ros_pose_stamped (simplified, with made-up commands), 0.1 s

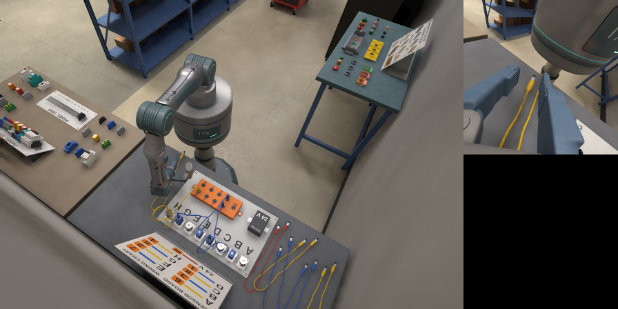R 241 -192 64, -85 31 -43, 32 95 5, 38. Base. Camera 1019 -147 1254, -52 18 -84, 25 97 5
pose: {position: {x: 0.2410, y: -0.1915, z: 0.0644}, orientation: {x: -0.125, y: -0.837, z: -0.107, w: 0.523}}
gripper: {position: 0.0382}
base: {forward: 0.0000, left: 0.0000, turn_left: 0.000}

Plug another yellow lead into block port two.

pose: {position: {x: 0.2233, y: -0.1890, z: 0.0493}, orientation: {x: -0.156, y: -0.831, z: -0.127, w: 0.519}}
gripper: {position: 0.0212}
base: {forward: 0.0002, left: -0.0002, turn_left: 0.000}
